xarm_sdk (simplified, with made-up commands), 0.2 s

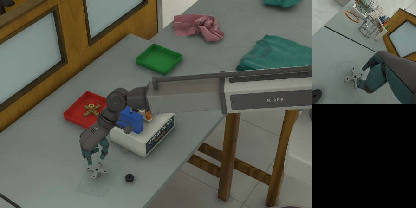R 678 417 94, 0 -1 -100, 41 91 -1, 13, tips 15 25 122, 16 70 123, 6 36 87, -9 32 79, -18 32 70. Base. Camera -128 1194 1337, 43 -60 -67, -82 -57 -2
arm.set_servo_cartesian([677.9, 416.6, 93.9, -179.4, 0.3, 155.5])
arm.set_gripper_position(118)
arm.move_thumb(15.3, 24.9, 121.9)
arm.move_index(15.6, 70.0, 123.1)
arm.move_middle(6.1, 35.8, 86.6)
arm.move_ring(-9.1, 31.9, 79.3)
arm.move_little(-17.6, 32.4, 70.1)
base.move(0.0, 0.0, 0.0)

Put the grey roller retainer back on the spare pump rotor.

arm.set_servo_cartesian([678.4, 418.7, 79.5, -179.7, 0.3, 155.5])
arm.set_gripper_position(119)
arm.move_thumb(15.2, 24.5, 121.9)
arm.move_index(15.4, 70.6, 123.1)
arm.move_middle(6.2, 35.7, 86.7)
arm.move_ring(-9.1, 31.5, 78.2)
arm.move_little(-17.5, 32.3, 70.0)
